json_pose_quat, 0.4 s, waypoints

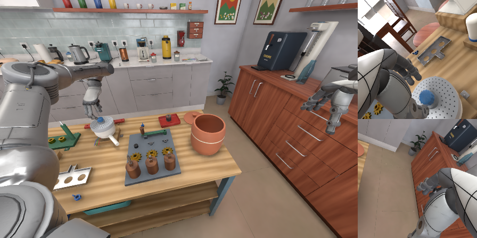R 567 -291 373, 0 0 -100, 100 0 0, 104, tips 9 -10 133, 25 112 135, 7 113 135, -11 113 131. L 535 646 200, 0 0 -100, 94 33 0, 51, tips 13 -18 134, 25 -85 135, 4 -86 135, -11 -45 66. Base. Head 18 38. Camera 137 27 610, 75 24 -62, 31 -95 0
{"right": {"position": [0.567, -0.291, 0.373], "rotation": [0.001, -0.707, -0.707, 0.001], "gripper": 0.104, "thumb": [0.009, -0.010, 0.133], "index": [0.025, 0.112, 0.135], "middle": [0.007, 0.113, 0.135], "ring": [-0.011, 0.113, 0.131]}, "left": {"position": [0.535, 0.646, 0.200], "rotation": [0.001, 0.579, 0.816, 0.001], "gripper": 0.051, "thumb": [0.013, -0.018, 0.134], "index": [0.025, -0.085, 0.135], "middle": [0.004, -0.086, 0.135], "ring": [-0.011, -0.045, 0.066]}, "base": [0.000, 0.000, 0.000], "head": [0.313, 0.665]}

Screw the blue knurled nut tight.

{"right": {"rotation": [0.001, -0.707, -0.707, 0.000]}, "left": {"position": [0.535, 0.646, 0.222], "rotation": [-0.003, 0.509, 0.861, -0.002], "gripper": 0.059, "thumb": [0.012, -0.013, 0.134], "index": [0.026, -0.088, 0.135], "middle": [0.006, -0.089, 0.136], "ring": [-0.011, -0.043, 0.071]}}
